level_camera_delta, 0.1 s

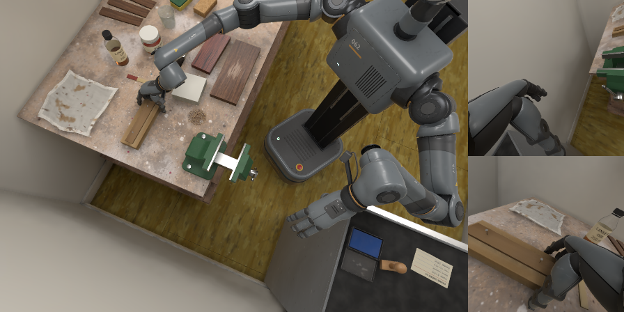R -296 952 486, -10 97 -22, -92 0 39, 60, tips 17 -5 124, 28 98 126, 6 44 75, -13 40 67. L 240 710 49, 0 100 0, 84 0 55, 96, tips 17 13 122, 29 -106 123, 6 -107 125, -18 -107 121. Camera 1853, 4 96 28, 100 -4 0

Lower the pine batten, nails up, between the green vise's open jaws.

R500501500500500500495t500504500i500497499m500500500r500500500 L500500500
